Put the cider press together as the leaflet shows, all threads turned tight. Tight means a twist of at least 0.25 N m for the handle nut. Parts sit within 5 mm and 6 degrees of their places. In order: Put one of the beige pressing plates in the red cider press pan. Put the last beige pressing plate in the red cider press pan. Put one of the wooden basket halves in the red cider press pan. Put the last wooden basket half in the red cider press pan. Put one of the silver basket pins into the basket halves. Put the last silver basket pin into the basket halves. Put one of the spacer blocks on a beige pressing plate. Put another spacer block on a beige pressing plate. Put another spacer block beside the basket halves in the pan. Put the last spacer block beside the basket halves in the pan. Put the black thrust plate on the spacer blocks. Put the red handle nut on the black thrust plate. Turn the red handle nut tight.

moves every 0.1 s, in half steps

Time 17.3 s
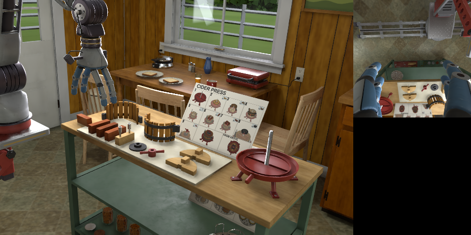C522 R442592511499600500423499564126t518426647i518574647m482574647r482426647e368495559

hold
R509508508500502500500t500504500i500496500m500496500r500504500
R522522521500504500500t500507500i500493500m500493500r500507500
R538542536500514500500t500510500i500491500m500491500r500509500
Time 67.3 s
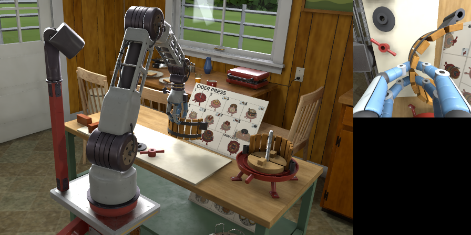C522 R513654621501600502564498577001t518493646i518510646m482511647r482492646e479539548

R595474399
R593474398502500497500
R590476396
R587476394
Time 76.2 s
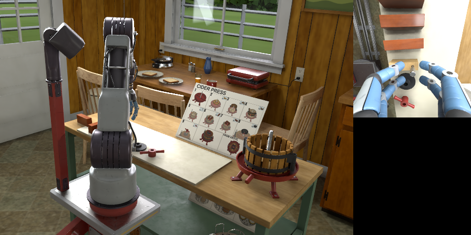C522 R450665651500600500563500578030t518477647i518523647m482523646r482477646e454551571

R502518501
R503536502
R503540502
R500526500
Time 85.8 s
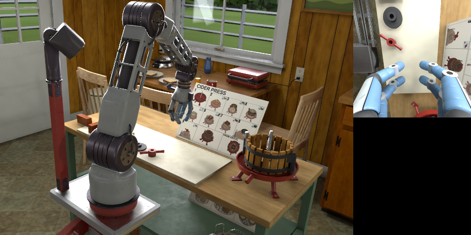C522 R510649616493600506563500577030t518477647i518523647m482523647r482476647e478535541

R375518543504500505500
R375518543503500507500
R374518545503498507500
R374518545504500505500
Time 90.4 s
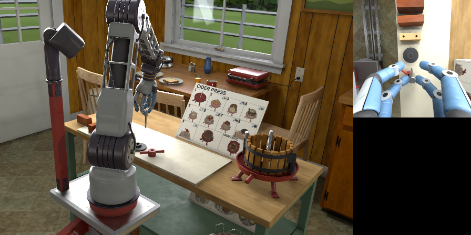C522 R473643625486598512563500578030t518477647i518523647m482513648r482487648e466532537

R621468449
R620468446
R622468447
R622468447
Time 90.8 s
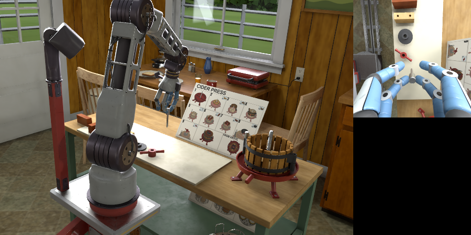C522 R500635612486598512563500578030t518477647i518523647m482513648r482487648e471530529

R621468449
R621466449498502499500
R621468449
R622468447
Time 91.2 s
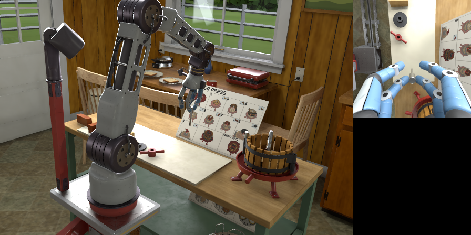C522 R525628601485598512564500577030t518477647i518523647m482513648r482487648e478531526

R622468447
R622468447
R621468449
R621468449
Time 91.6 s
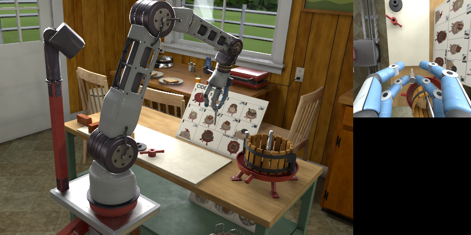C522 R550621590485598511564500577030t518477647i518523647m482513648r482487648e488533526

R619468448
R620468446
R620470446
R622474447498500499500
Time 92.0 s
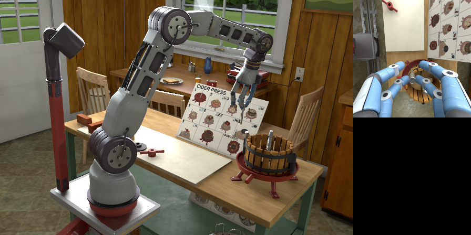C522 R575615578485598511564501577030t518477647i518523647m482513648r482487648e502539526

R622480447
R623490445
R621500444
R617520447
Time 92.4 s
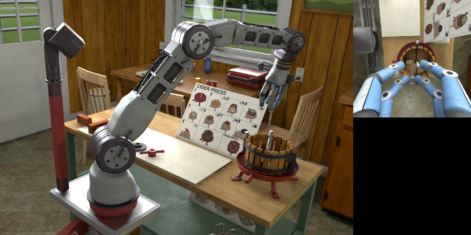C522 R597612568485598511564501577030t518477647i518523647m482513648r482487648e520550527

R611542450
R589566457
R565578465
R536566480
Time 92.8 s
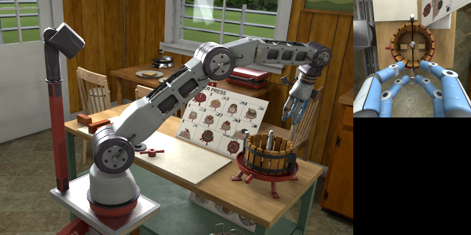C522 R618624558485598511564501577030t518477647i518523647m482513648r482487648e537564525

R518546490
R504522498
R503510499
R500502500
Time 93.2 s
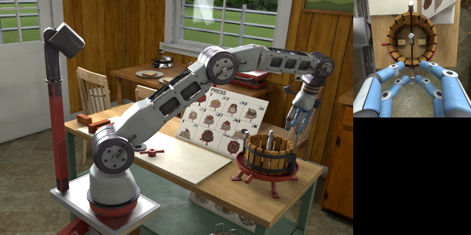C522 R621630556486598511564501577030t518477647i518523647m482513648r482487648e538567525

R500502500498502499500
hold
hold
hold
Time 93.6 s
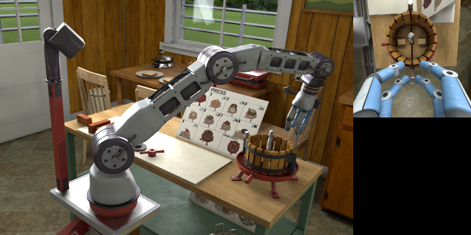C522 R621631556486598510564501577030t518477647i518523647m482513648r482487648e538566525

R501504498502500497500
R502508497505500496500
R499512497
R500516500
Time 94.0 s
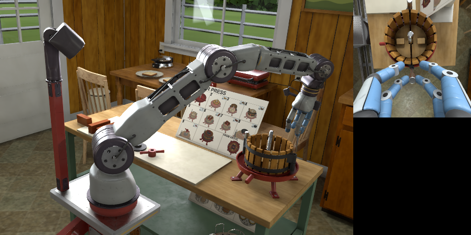C522 R621632556488598512564498576030t518477647i518523647m482513648r482487648e537565524

R500516500
R500518500
R500522500
R500524500
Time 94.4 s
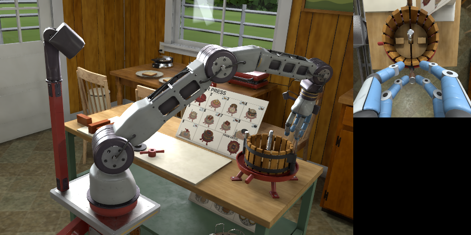C522 R621636556488598512564498577030t518477647i518523647m482513648r482487648e538565524

R500530500
R500534500
R502536501
R500536500
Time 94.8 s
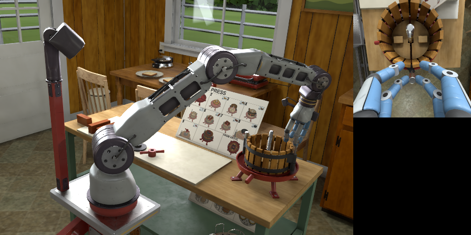C522 R621642556488598512564498577030t518477647i518523647m482513648r482487648e538566524

R500532500
R500528500
R500522500
R500516500
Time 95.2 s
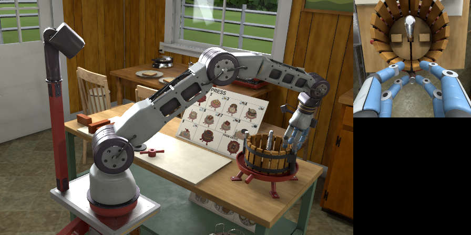C522 R621649556488598512564498577030t518477647i518523647m482513648r482487648e539567525

R500508500
hold
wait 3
Rm500510500r500490500
Rm500508499r500492499
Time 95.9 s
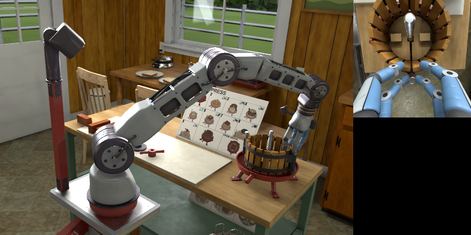C522 R621650556488598512564498577030t518477647i518523647m482514648r482485648e539568525

Rm500508498r500492498
Rm500507499r500493499
Rm500503500r500497500
hold
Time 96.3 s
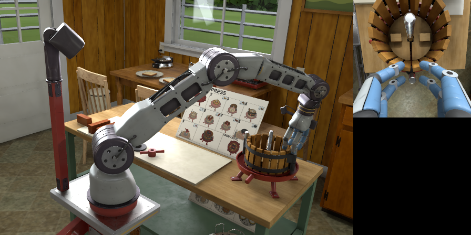C522 R621650556488598512564498577030t518477647i518523647m482523647r482477647e539568525

Rr500501500
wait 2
R500470500t500497500i500502500m500503500r500497500
R493440503500502500500t500495500i500505500m500505500r500494500
R470412514500504500500r500495500
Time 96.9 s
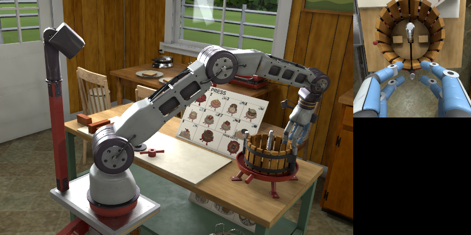C522 R620642556488598513565498576037t518473647i518526647m482526647r482473647e538566524

R440412531500508500500
R408430548498512499500
R387464558498518499500
R376492563498524499500
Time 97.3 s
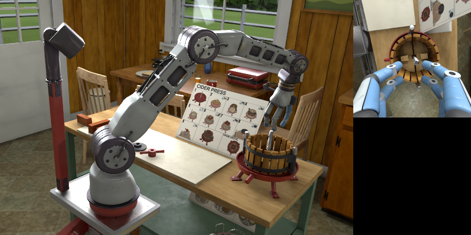C522 R601631567491599513573498569040t518472647i518528647m482528647r482472647e522551526

R375508562498530499500
R375520562496532500500
R375524562496534500500
R375528562497534501500
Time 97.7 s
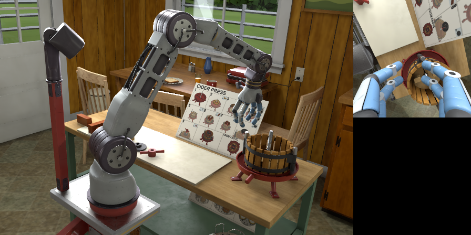C522 R575635580495599512587499550040t518472647i518528647m482528647r482472647e504540528

R375530562498534499500
R376532563498534499500
R376530563497534501500
R376530563497534501500
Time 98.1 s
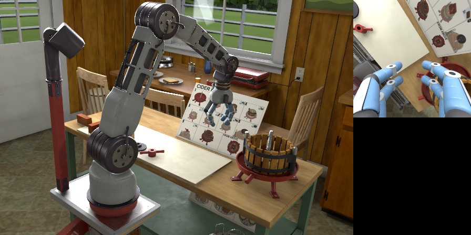C522 R550641593498599510596499528040t518472647i518528647m482528647r482472647e490535530

R376530563497534501500
R377530562497534501500
R377532562496534502500
R376530563496534502500
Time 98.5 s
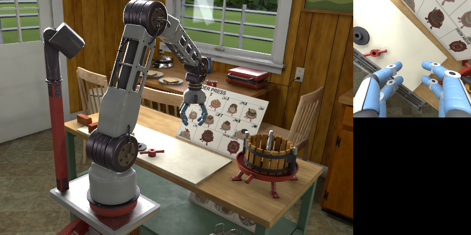C522 R524647606501600507600499504040t518472647i518528647m482528647r482472647e480534534

R376532563496534502500
R376530563499534502500
R376532563498534503500
R376530563498536503500
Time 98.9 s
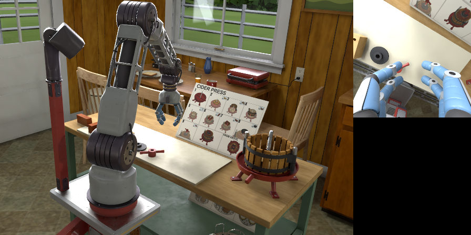C522 R499654620502600504598499480040t518472647i518528647m482528647r482472647e473535543

R376532563498536503500
R377530562498534503500
R379532563498534503500
R376530563498532503500
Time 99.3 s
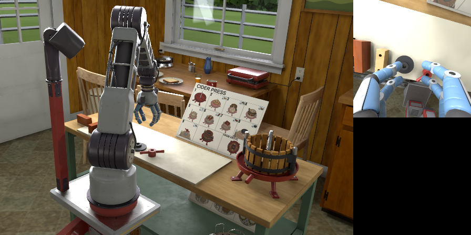C522 R474660633502600502590499456040t518472647i518528647m482528647r482472647e465540554

R376532563498530503500
R377532562498526503500
R381534564498522503500
R389538562499514502500
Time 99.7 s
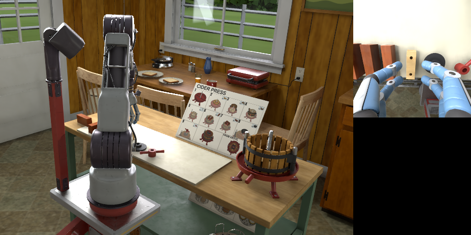C522 R449667646501600500581499441040t518472647i518528647m482528647r482472647e454549567

R404542557501508503500
R431536544
R460526529
R483514515
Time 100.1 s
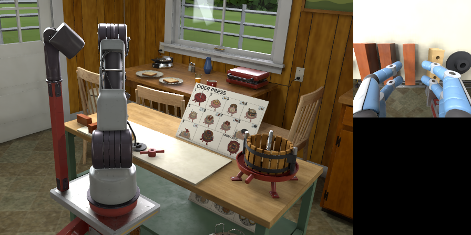C522 R437674654500600500580500439040t518472647i518528647m482528647r482472647e447557577

R494506506
R499500502500500500500
R500500500
hold
hold
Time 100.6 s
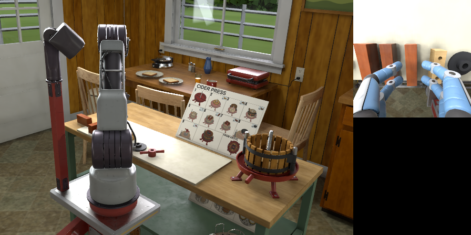C522 R436674655500600500580500439040t518472647i518528647m482528647r482472647e447558577

hold
R499518497
R498536496500502500500
R498540496
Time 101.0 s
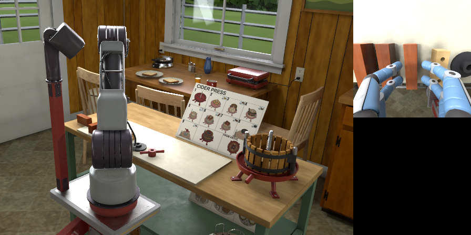C522 R436679654500600500579500439040t518472647i518528647m482528647r482472647e446559579

R498528499
R500514500
hold
R500500500
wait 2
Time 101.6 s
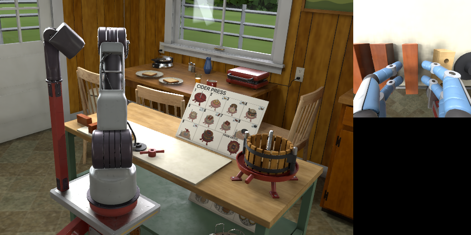C522 R435682654500600500579500439040t518472647i518528647m482528647r482472647e446561580

hold
R499500502t500504500i500496500m500495500r500504500
Rt500506500i500495500m500494500r500506500
R499500502t500506500i500495500m500494500
Rt500506500i500495500m500494500r500506500
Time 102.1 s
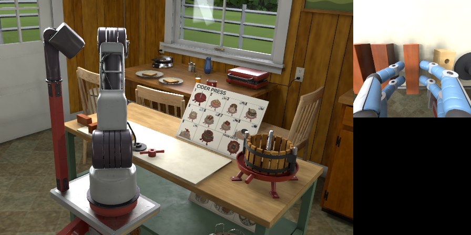C522 R435682655500600500579500439031t518477647i518524647m482523647r482476647e446561580

Rt500506500i500495500m500494500r500506500
Rt500501499i500495500m500499499r500506499
Rt500504498i500496498m500493497r500505498
Rt500509497i500489496m500487495r500511496
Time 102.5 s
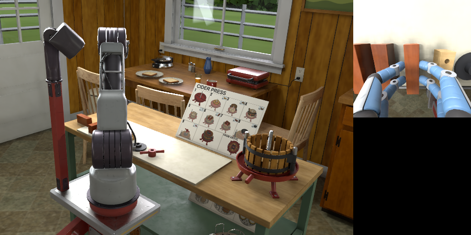C522 R435682655500600500579500439027t518479647i518522647m482522647r482479647e446561580

Rt500513495i500484494m500481493r500516494
Rt500513495i500483494m500481493r500517493
hold
hold
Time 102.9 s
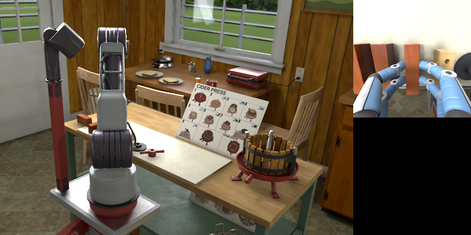C522 R435682655500600500579500439025t518481646i518521646m482521647r482480646e446561580

R501470498r500516494
R508440495
R536414485
R568412468
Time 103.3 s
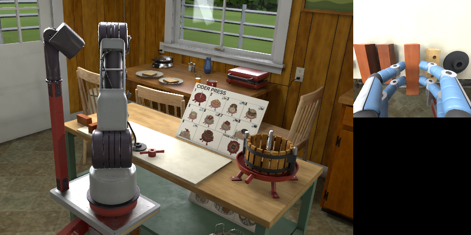C522 R440669653500600500579500439025t518481646i518521646m482521647r482480646e448556575

R598422454
R613442446
R622460443499500502500
R623466441
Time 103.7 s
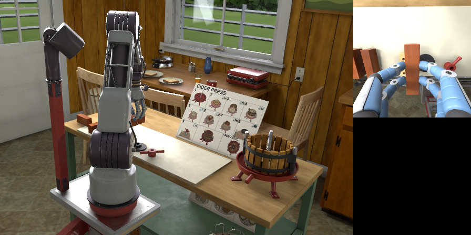C522 R463658641499600500579501439025t518481646i518521646m482521647r482480646e459545562

R625470442500502500500
R625470442
R626470440500502500500
R626470440
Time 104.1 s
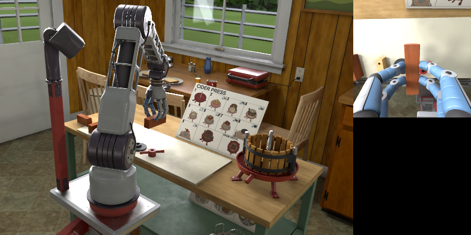C522 R486652630498600501578502438025t518481646i518521646m482521647r482480646e469539552

R626470440500500500500
R625472442500500500500
R624472439500502500500
R626472440500502500500
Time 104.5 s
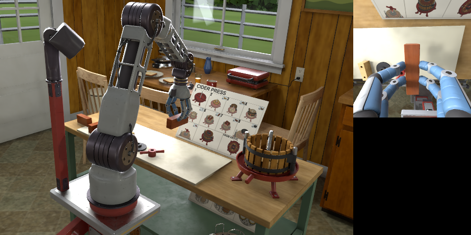C522 R514646616497600502578503437025t518481646i518521646m482521647r482480646e477536543

R626470440
R625470442500500500500
R623470441
R626472440500502500500
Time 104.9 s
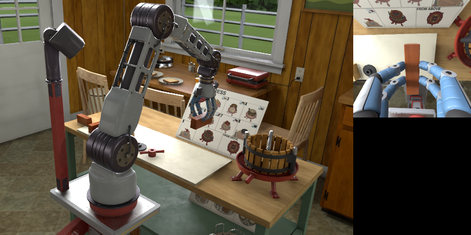C522 R540640603496600502578504437025t518481646i518521646m482521647r482480646e486536537

R626472440
R626472440
R623472441500500500500
R623472441
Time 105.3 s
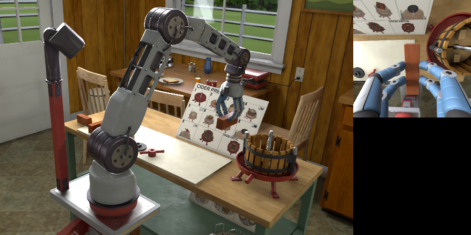C522 R563635592495600503577505437025t518481646i518521646m482521647r482480646e497539534

R623470441
R623472441500502500500
R619482443
R606496449
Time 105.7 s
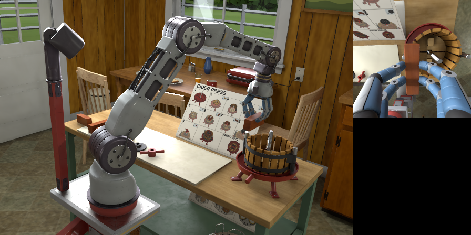C522 R591629578495600503576506436025t518481646i518521646m482521647r482480646e511545533

R574510466498500499500
R540520483
R516518494
hold
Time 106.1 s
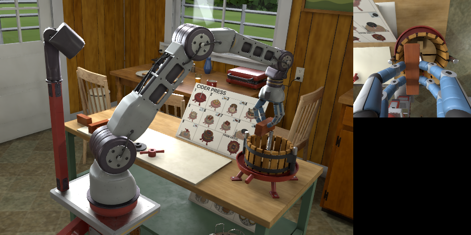C522 R599633575495600502576506436025t518481646i518521646m482521647r482480646e518550532

hold
hold
hold
R497512501500498500500
R497524501499496502500
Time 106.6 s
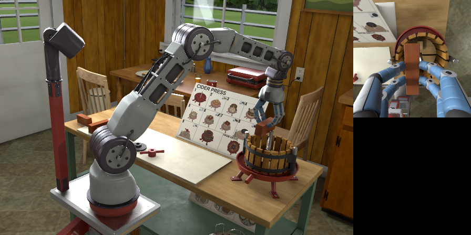C522 R598633575495600502577505436025t518481646i518521646m482521647r482480646e518550532

R500534500
R500540500
R500554500
R500566500t500512496i500482493m500482494
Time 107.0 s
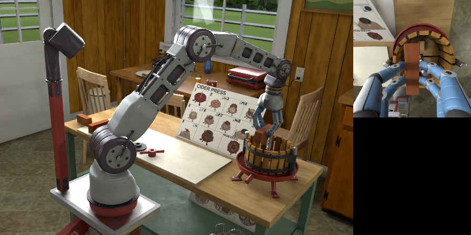C522 R598642575494600502578506437025t518481646i518521646m482521647r482480646e520552534

R500572500
R500570500
R500562500
R501550498
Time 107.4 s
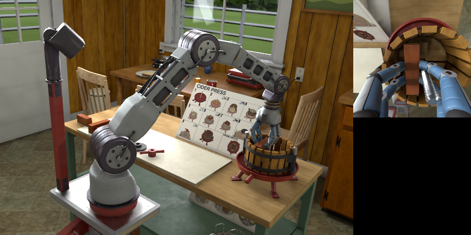C522 R598655575494600502578506437025t518480646i518521646m482521647r482480646e524556535

R501534498
R500522500
R500508500
hold
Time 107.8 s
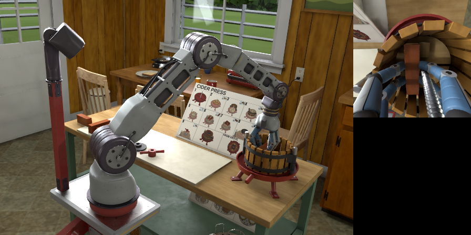C522 R598662575494600502578506437024t518480646i518521646m482521647r482480646e525557536

hold
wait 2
Rt500506498i500491497m500490497r500508497
Rt500501500i500499500m500499500r500501500
Rt500499500i500501500m500501500r500499500
